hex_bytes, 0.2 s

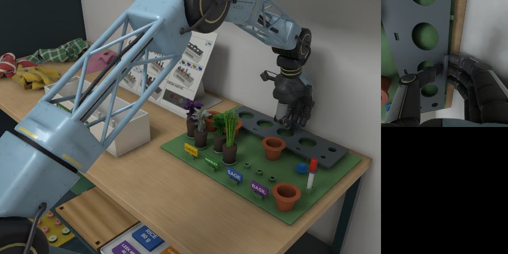R 313 611 1056, 16 97 16, 69 -23 68, 14, tips 0 -20 176, 30 17 178, 0 18 178, -30 17 178. Base. Camera 662, 0 51 86, 100 0 0

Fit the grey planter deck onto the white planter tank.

7FB7C480991E7F4800E8C800800800800800800800800800800800800800800800
